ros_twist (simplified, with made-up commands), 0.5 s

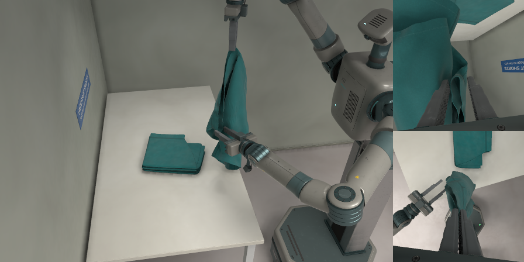R 618 -81 1478, -1 0 -100, -42 -91 1, 3. L 660 -15 1125, 36 -91 -20, 93 37 0, 36. Base. Camera 926 1119 2007, -11 -79 -60, -99 14 -1

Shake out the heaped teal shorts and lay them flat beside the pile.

right_twist: {linear: {x: 0.000, y: 0.000, z: 0.000}, angular: {x: 0.00, y: 0.00, z: 0.00}}
right_gripper: {position: 0.003}
left_twist: {linear: {x: 0.015, y: -0.034, z: 0.003}, angular: {x: 0.00, y: 0.00, z: 0.00}}
left_gripper: {position: 0.036}
cmd_vel: {linear: {x: 0.000, y: 0.000}, angular: {z: 0.000}}
